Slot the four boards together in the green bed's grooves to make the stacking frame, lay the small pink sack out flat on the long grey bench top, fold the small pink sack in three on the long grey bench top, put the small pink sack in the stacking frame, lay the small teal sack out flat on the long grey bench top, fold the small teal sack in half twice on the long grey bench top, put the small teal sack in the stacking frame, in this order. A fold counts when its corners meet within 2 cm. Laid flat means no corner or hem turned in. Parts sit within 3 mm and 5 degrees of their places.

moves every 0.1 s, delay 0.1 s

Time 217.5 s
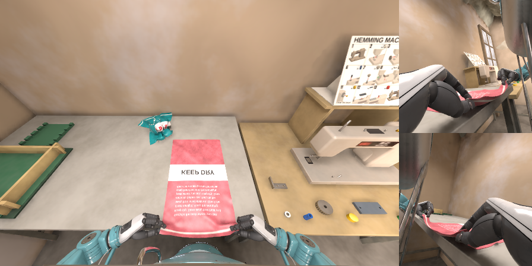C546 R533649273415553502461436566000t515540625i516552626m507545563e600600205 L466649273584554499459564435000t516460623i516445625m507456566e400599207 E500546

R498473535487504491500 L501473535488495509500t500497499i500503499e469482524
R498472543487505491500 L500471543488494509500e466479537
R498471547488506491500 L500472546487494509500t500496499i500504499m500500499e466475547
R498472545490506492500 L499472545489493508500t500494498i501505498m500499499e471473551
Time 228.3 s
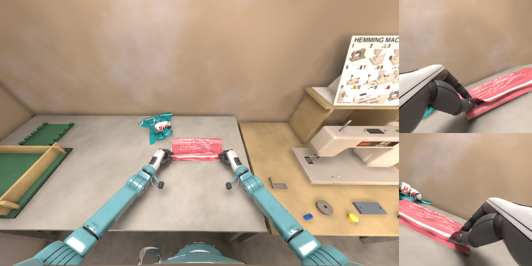C546 R529650352452567557500435576000t516540625i517551625m507545563e578612244 L464650352549567556499564424000t515459624i517447625m506456566e416610245 E500546

R500500501t500489499i499513500m500498508 Lt500512500i498489500m500502505
Rt500488499i499514499m500499508 Lt500513500i498489500m500502505
Ri499512499m500500503 Lt500509500i499492500m500501504
Rt500496500i499505500m500500502 Lt500504500m500500502
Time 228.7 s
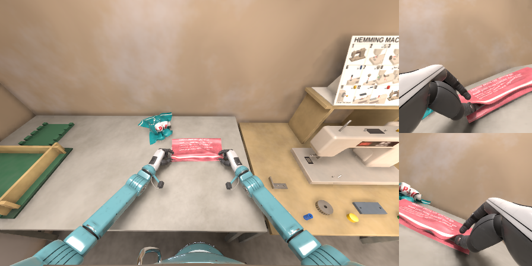C546 R529650352452567557501435576001t516535624i516558625m507543569e577612244 L464650353549567556499564423002t515466624i516440625m506457569e415610246 E500546

Rm500500502 Lm500500502
Lm500500502
R500499500 L500499500m500499502
R500498501 L500498501
R501498501 L500498502
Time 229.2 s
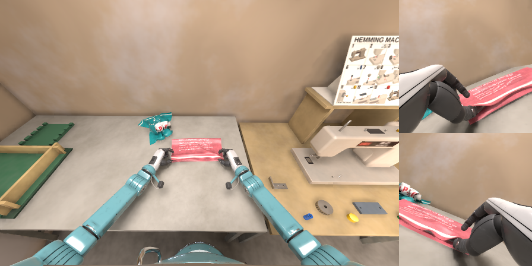C546 R529650352452567557501435576011t516528624i515566625m507543574e577612244 L464650353549567556499564423011t515472624i515434625m506457574e415610246 E500546

R500498502 L500498502
R500498502 L500498501
R500498500499500500500 L500498500499500500500
R503498492496499501500 L497498493496501499500
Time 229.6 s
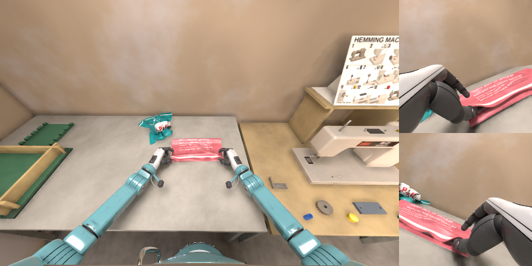C546 R529649353452567557501436577011t516528624i515566625m507543574e578612244 L464649353549567556499564423011t515472624i515434625m506456574e415609246 E500546

R505497484493499502500 L495497484493502498500
R510493481490498503500 L490493481490503497500
R515488482487497504500 L485489483487503497500
R522483487484496503500 L478483487484504497500
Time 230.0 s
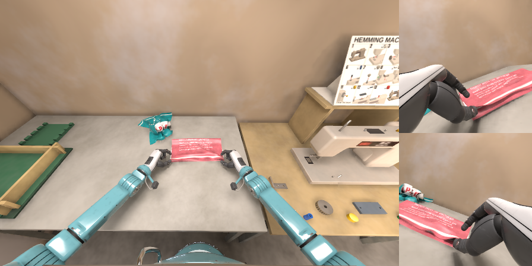C546 R532647346449571548501445583011t516528624i515566625m507543574e585611241 L461647347553571546499555416011t515472624i515434625m506456574e408607244 E500546

R527478491482495503500t500497500i500503500e561462519 L475477491483505498500t500504500i500497500
R533473495482495502500t500491500i500508500 L472472496482505498500t500509500i500491500
R538472498482495502500t500489500i500511500 L472472499482504499500t500511500i500489500
R535476501485496501500 L474476501484503499500i500492500
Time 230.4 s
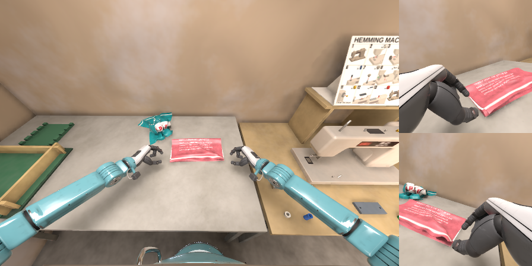C546 R544638342444579525497468595018t515524624i515570625m507543574e608597246 L451638343557578524494533406019t515477624i515429625m506456574e387589250 E500546

R531481503488497500500 L479481502488503500500e479446525
R526483503490497500500 L482483503490503500500e487455520
R525483503492498501500 L484484503492502500500e492464515
R521486503493499501500 L487486503493501500500e495476508
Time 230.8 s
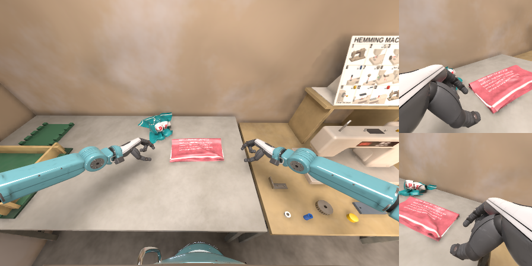C546 R556630342442581509493484598028t515517624i515577625m507543574e623575256 L442630343558581508491516402028t515483624i515424625m506456574e377567260 E500546

R514490502495499500500 L492490501494501499500e497488502
R506495501497499500500 L498495500497501499500e500496503
hold
hold
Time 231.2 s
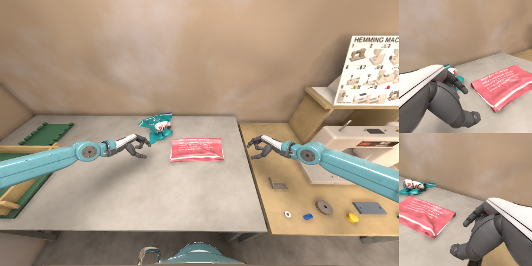C546 R561626342442581503492490599028t515517624i515577625m507543574e626567257 L439626344558581502490510401028t515483624i515424625m506456574e375560262 E500546

hold
hold
R493503502499500499500 L505503501499500501500
R485507504498500498500 L512507502498500503500
R474513506497500496500 L521513505496500504500
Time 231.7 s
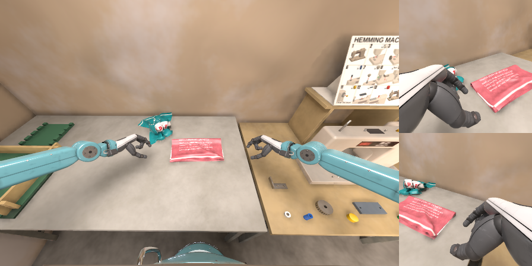C546 R560627343442582503492491599028t515517624i515577625m507543574e625568258 L440627344558581502490510401028t515483624i515424625m506456574e375560263 E500546

R466516509496500494500 L528517506495500505500
R461519510495500493500 L531518507495500506500
R460519510495500493500 L532519507495500507500
R461518510495500493500 L532519507496500507500
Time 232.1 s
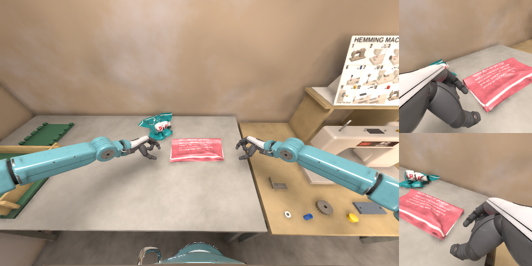C546 R547634346449586497491497600028t515517624i515577625m507543574e617576266 L451634345552585496489502401028t515483624i515424625m506456574e382564271 E500546

R463517509495500493500e467513525 L531518506496500507500
R468515508496500494500 L526515505496500505500
R474512506497500495500 L521512504497500504500
R482509504498500497500 L514508503498500503500
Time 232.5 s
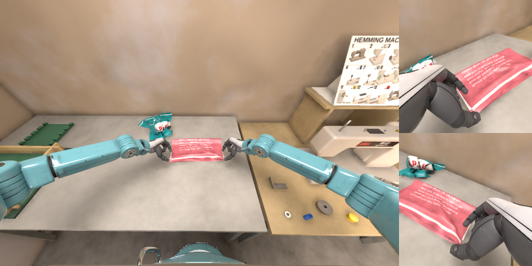C546 R534641349456589491491505599028t515517624i515577625m507543574e603582276 L462640348545589491488496401028t515483624i515424625m506456574e392571279 E500546

R489505502499500498500 L509505502499500502500
R495502501
hold
R500500500
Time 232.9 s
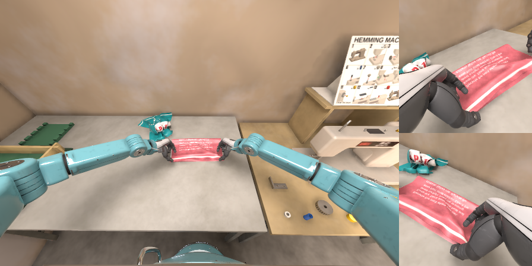C546 R527644350460591489491508599028t515517624i515577625m507543574e598584279 L467644349541590488489492401028t515483624i515424625m506456574e396573281 E500546

L501500500
R500501500 L501501500
R500504500 L500504500
R500508500 L500508500
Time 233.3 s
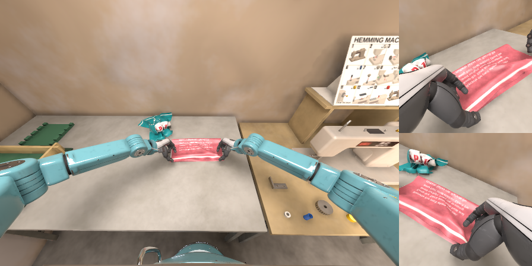C546 R527644350460591489491508599028t515517624i515577625m507543574e597584279 L467644349542590488489492401028t515483624i515424625m506456574e396573281 E500546

R500514500 L500514500
R500518500 L500518500
R500517500 L500517500
R500514500 L500514500
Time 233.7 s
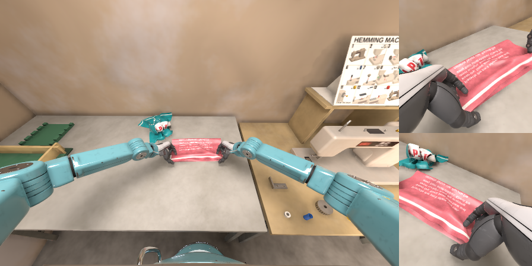C546 R527650350460591489491508599028t515517624i515577625m507543574e596586279 L467650348542590488489492401028t515483624i515424625m506456574e398576281 E500546

R500510500 L499510500
R501507499 L499507499
R501505493499499501500 L500504494499501500500
R501505485499498501500 L499504486499502499500
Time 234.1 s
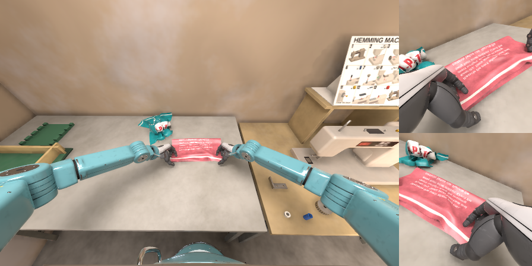C546 R527653351459591490491507599028t515517624i516577625m507543574e594587278 L467653349542590489489493401028t515483624i516423625m506456574e400578281 E500546

R502505474498496502500 L498504475498504498500e486497491
R503505464497494504500 L496504466497505497500e482496487
R503505459497494504500i499497500 L496504461497506496500i499502500e481496484
R503505458497494504500 L497505460497506495500e481496484
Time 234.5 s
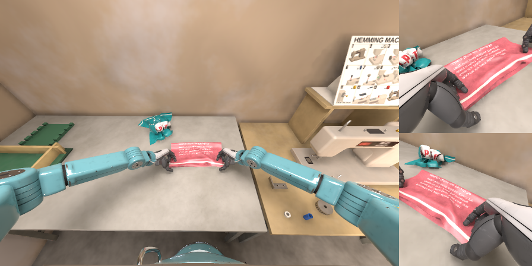C546 R527653340456589486484507598029t515517624i516579625m507543574e600588273 L467653338545588485483492402029t515483624i516422625m506456574e395577278 E500546

R503506458496493504500i499496500 L497505460497507495500e483495485
R503506458496493505500 L497505459496507496500i499503500
R503506458496493505500i499496500 L497505459496507496500
R503506457496493504500e517492486 L497505459496507496500i499504500
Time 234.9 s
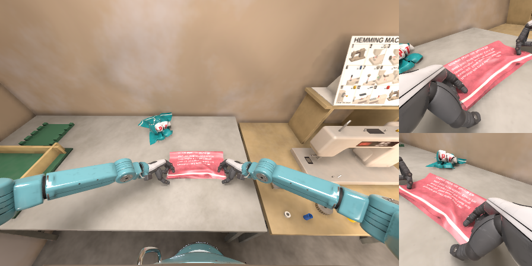C546 R528653323451585481475507597029t515517624i515578625m507543574e609587265 L466653322549585479473492404029t515483624i515421625m506456574e387575271 E500546

R503506458496493504500 L496505459496507496500
R503506458496493504500i499497500 L496506459496506496500
R502506457496493504500 L497506458496506496500i499504500
R502506456496493504500 L497506458496507496500
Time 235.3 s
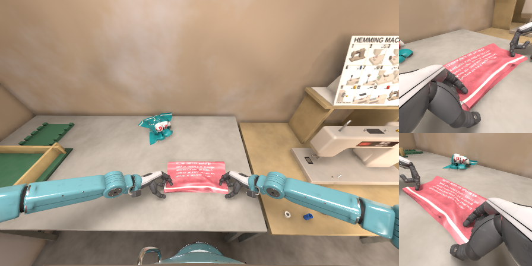C546 R529653307447581474465507594028t515517624i515577625m507543574e615584259 L464653307553581473464492407029t515483624i515422625m506456574e381572265 E500546

R503506457496493503500 L497506458496507496500
R503505457496493503500 L497506459496507497500
R503505457496493504500 L497506458496507497500
R503506458496493504500 L497506459496507497500
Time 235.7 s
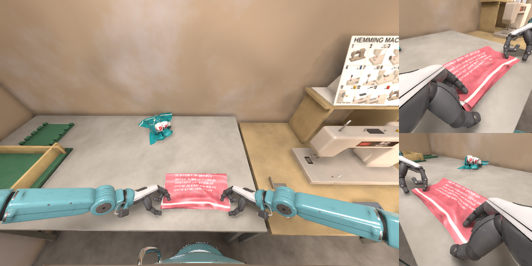C546 R530653290445577467456507590028t515517624i515576625m507543574e620580253 L463653291555576466455494411028t515483624i515423626m506456574e378567264 E500546

R502506461498494504500 L497506461497506496500
R502506465501495505500 L497507466500506495500
R502508475506496507500 L498508475506504493500
R502509486511498508500 L498509484511502492500
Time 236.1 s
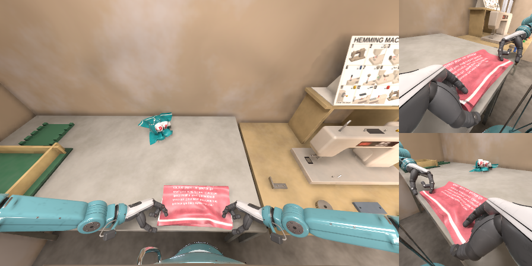C546 R530654276441572465450500586028t515517624i515577626m507543574e624576253 L462654277559572463447500415029t515483624i515423626m506456574e377564264 E500546

R502510490513499509500 L498510489513501491500
R502510489514499509500t500503500i500498500 L498510490514501491500t500498500i500503500
R501508490512499508500t500505500i500499500 L499509492512501492500t500495500i500502500
R500507492509499506500i500499500 L500507493509500494500i500501499
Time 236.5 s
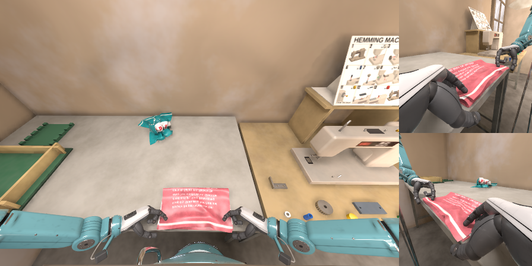C546 R530656273431569480451475583028t516518624i515579626m507543574e622576256 L462656274569569478449525418029t515483624i515421626m506456574e378570260 E500546

R500505494506499504500t500504500i500499500 L500506495505500496500t500496500
R499503496503499502500t500504500i500499500 L501504496503501497500t500497500i500501500
R499503497502500502500i500499500 L501503497503501498500t500497500i500501500
R499502497502500502500t499500500i500498500 L501502497503500498500t500497500
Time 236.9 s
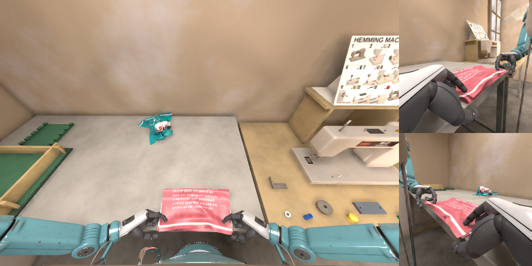C546 R530657272427566485452465580024t516523624i515580626m507543574e620579255 L462657273573566483450535421025t515478624i515419625m506456574e379574258 E500546

R499502497503499502500t500503499i500494499m500501499 L501502497502500498500t500497500i500501500
R499502497503499502500t500501500i500498500m500501500 L501502497502501498500i500505500m500500499
R499501497502500502500t500502500i500493500 L501501498503501498500t500500501i500502500m500501500
R499501497503500503500t500502500i500495500 L501501498503500498500t500497500i500505500m500501500
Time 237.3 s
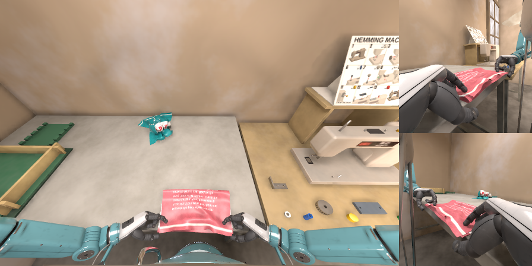C546 R530657271424564488453460578021t516525624i515579625m507544573e620581254 L463657272575564486451540423022t515475624i515420625m506456574e380576258 E500546

R499501497505500504500t500503500 L501501497504500497500i500505500m500500501
R500502497506500504500i500494500 L501501497506500495500t500495500
R500501497508500504500t500503500 L501501497508500495500t500496500i500505500
R499501497509500505500i500495500 L501501497509500495500t500496500i500505500
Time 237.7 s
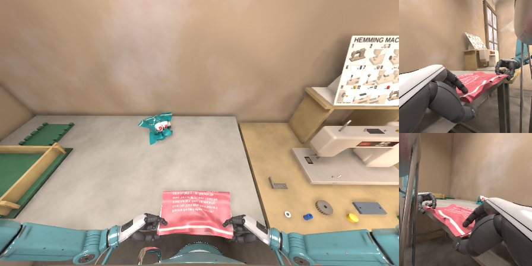C546 R530657270421561493455451575017t516528624i515575626m507544574e618583253 L463657271579561491454549426017t515472625i515423625m506457575e381579257 E500546

R499501497509500506500t500503500i500493499 L501501498509500494500t500496500i500505500
R499501497509499506500i500493499 L500501498509500494500i500505500
R499501498509500505500t500503500i500494500 L501501497509500494500t500496500i500505500
R499501498509500505500i500496500 L501501497509500495500t500496500i500505500
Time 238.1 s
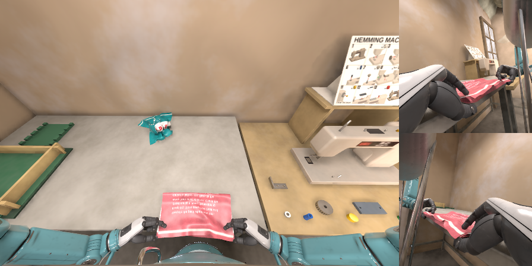C546 R529657269416555500460438567011t516530624i515568625m507544574e615587252 L463657270584555499458562433010t515468625i516429625m506457575e384583256 E500546

R499501498509500505500t499503500i500495500 L501501498509500495500t500496500i500505500
R499500497508500505500t499503500i500494500 L501500498508500495500t500496500i500505500
R499500498508500505500t499503500 L501499498508501495500t500496500i500505500
R499500498508500505500t500503500i501494500 L501499498508500495500t500495500i500506500
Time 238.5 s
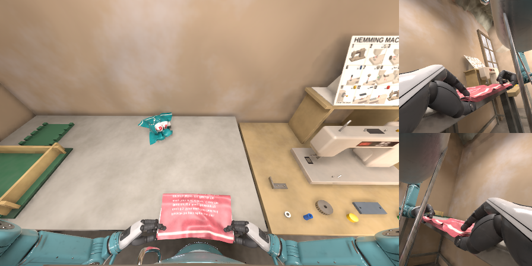C546 R528657268412548507465427559005t515533624i515564626m507544574e612591251 L464657269588548505464573442003t516463625i516434626m506457575e388588255 E500546

R499499498506500504500t500503500i501493499 L501499498506500496500t500495500i500506500
R499499498504500503500t500503500i501493499 L501500498504500497500t499495500i500506500
Rt500504500i500494500 Lt499494500i500507500
R500500500501500500500t500504500i500495500 Li501508499
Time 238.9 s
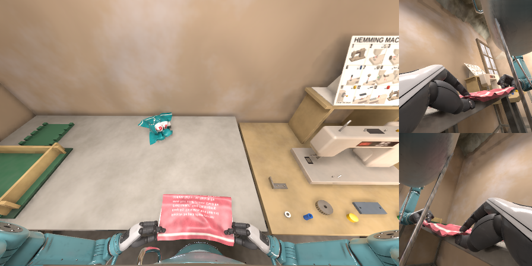C546 R528657268410542510469421552000t515536624i516558626m507544574e609594250 L464657269590542509468579448000t515459625i515439626m506456575e390591254 E500546

Rt500505500i501493500 L500500500500500500500t500494499i501509499
Rt500506500i500497499 Lt501491497i502512497m500500499
Rt500507500 Lt501485495i502517495m500500497
Rt500509499 Lt502480493i504521493
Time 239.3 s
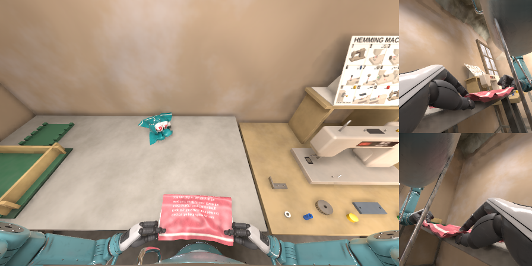C546 R528656268410542511469420552000t514538626i516558627m507544574e609594250 L464656269590542509468580449000t515459626i515440627m506456574e390591254 E500546

Rt501509499 Lm500500497
Rt501506498i501491498 Lt502481494m500500497
R500501500t502510496i503484496m500500498 Lm500500497
Rt502516494i504478493m500500497 Lm500500497
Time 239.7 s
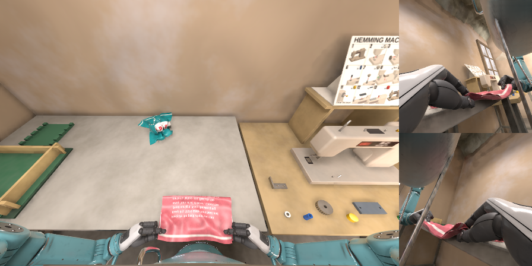C546 R528656268410542511469420552000t514542626i515560627m507544574e609594250 L464656269590542509468580449000t516457626i518441627m506456571e390591254 E500546

Rt502518494i503478493 Lm500500497
Ri502480493m500500497 Lm500500497
Rm500500497 Lm500500497
Rm500500497 Lm500500497
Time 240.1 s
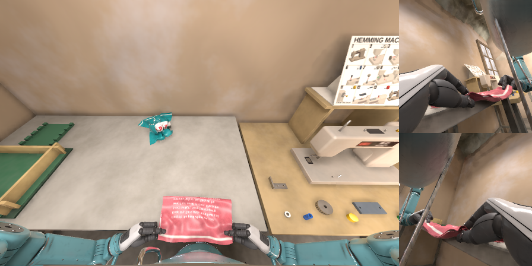C546 R528656268410542511469420552000t514542626i516557627m507544570e609594250 L465656269590542509468580449000t516457626i518440628m506456567e390591254 E500546

Rm500500497 Lm500500497
R500500502498500499500m500500497 L500499501499500501500
R499495504496500497500m500500497 L500494503497500503500m500499498
R498487507493500495500m500500497e515483506 L502487506493500505500
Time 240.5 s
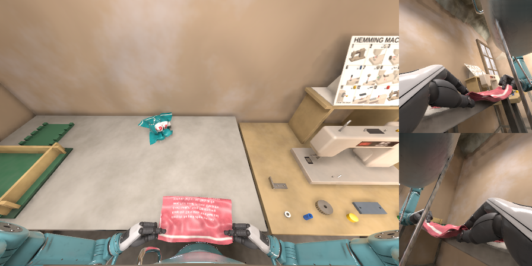C546 R528656268410543510468421553000t514542626i516557627m507544566e610594250 L465656269590543508467579448000t516457626i518441627m506456564e390591254 E500546

R498477509489500493500m500500497e522473507 L503477508488500507500
R497471511486500492500m500501498e526467505 L503471510486500508500
R497469512485500492500e524467503 L503469512486500508500
R497468515486500492500m500501499 L503469515487500508500
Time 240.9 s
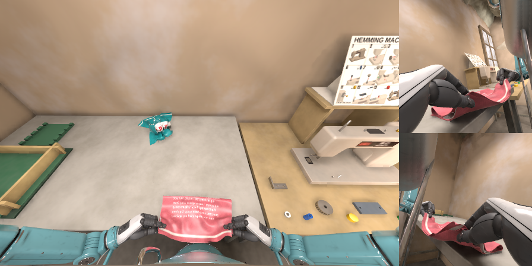C546 R527647272415553502461435565000t514542626i516557627m507545563e618584252 L466647272585553500460565436000t516457626i518441627m506455563e381580255 E500546

R498468520488500493500 L502467519488500507500
R499467523490500494500 L501467522489500506500
R500468524490500494500 L501468524490500506500
R500468525491500495500 L501468525491500506500
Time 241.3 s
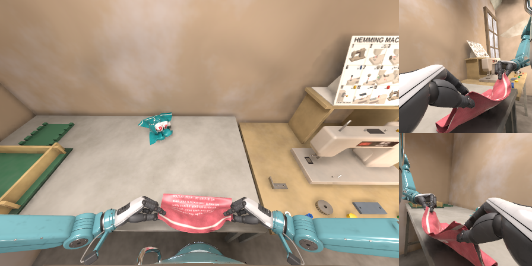C546 R526635279421561493455450574000t514542626i516557627m507545563e626571253 L466635279579560491454550427000t516457626i518441627m506455563e373565254 E500546

R500469526492501495500 L501469527492499505500
R499469529493502496500 L501469530493499504500
R499469534494502496500 L501469535494498504500e499477511
R500469540496503496500 L500468540496496504500e501476514
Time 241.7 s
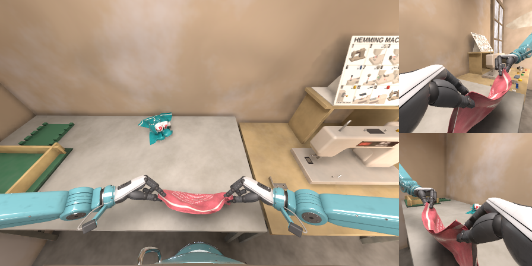C546 R526620291426565486453464581000t514542626i516557627m507545563e629562255 L467620292574565484451536420000t516457626i518441627m506455563e371555255 E500546

R501469543498504497500 L500469542498495503500e503478515
R501470544499505498500 L501470543499495502500e505481516
R501472544500506498500 L500472544501494502500
R500474544502508498500 L500473545502493502500
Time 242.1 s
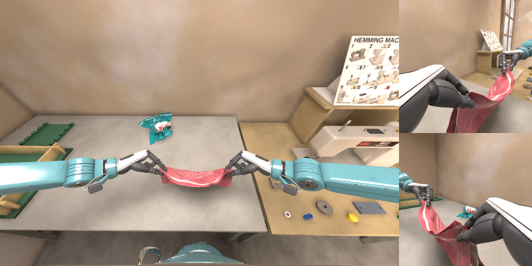C546 R527608310428568488456469585000t514542626i516557627m507545563e628554262 L467608310572568486455531416000t515457626i518442627m506455563e372546262 E500546

R501475544503509498500 L500474543503492502500
R502478539503508498500 L501477539504492502500
R502481534503507498500 L500481533503493502500
R501486526503506499500 L499486526502494501500
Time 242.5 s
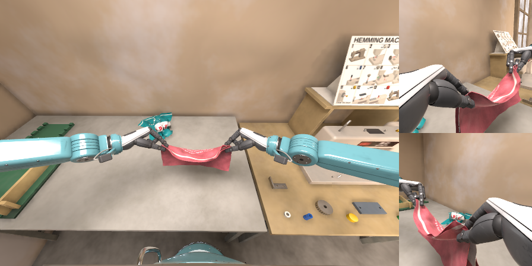C546 R527598327429571498465467588000t514542626i516557627m507545563e626555265 L467598328571571497463533413000t515457626i518441627m506455563e374542267 E500546

R501491517502504499500 L500489517502496500500
R500495509 L500495509502498500500
R500497504501501500500
L499500501
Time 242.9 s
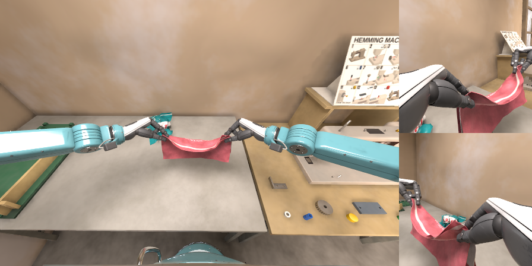C546 R527594334430571503469466589000t514542626i516557627m507545563e624557267 L467594335570571502467535412000t515457626i518441627m506455563e375542269 E500546

hold
hold
hold
hold
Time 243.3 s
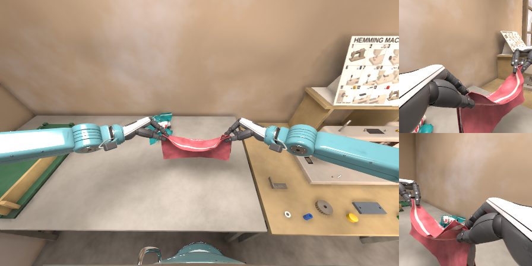C546 R527594334430571503469466589000t514542626i516557627m507545563e624557267 L467594335570571502467535412000t515457626i518441627m506455563e375542269 E500546

hold
hold
hold
hold
